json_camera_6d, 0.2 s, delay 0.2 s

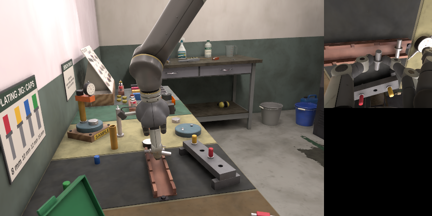R -16 131 805, 9 90 43, -8 -42 90, 19, tips 0 -22 175, 30 109 170, 0 20 178, -30 109 169. Camera 425, -4 -95 -30
{"arm": {"position": [-0.016, 0.131, 0.805], "rotation": [-0.993, 0.111, -0.036, -0.080, -0.424, 0.902], "gripper": 0.019, "thumb": [0.000, -0.022, 0.175], "index": [0.030, 0.109, 0.170], "middle": [0.000, 0.020, 0.178], "ring": [-0.030, 0.109, 0.169]}}

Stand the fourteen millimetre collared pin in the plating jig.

{"arm": {"position": [0.015, 0.110, 0.799], "rotation": [-0.981, -0.192, -0.007, 0.073, -0.407, 0.911], "gripper": 0.003, "thumb": [0.000, 0.004, 0.163], "index": [0.030, 0.106, 0.171], "middle": [0.000, -0.019, 0.157], "ring": [-0.030, 0.095, 0.175]}}
